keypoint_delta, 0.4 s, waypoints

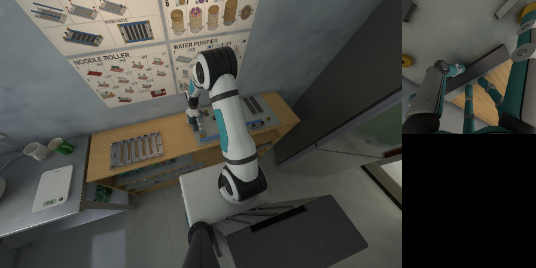R -48 800 593, 0 100 0, -99 0 -16, 38, tips 0 -27 147, 113 -37 129, 16 22 147, -16 22 146, -113 -37 129. Base. Camera 1631, 0 86 51, 100 0 0

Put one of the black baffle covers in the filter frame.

R500509499496500500505500501t500501500i500500500m500500500r501499500l500501500
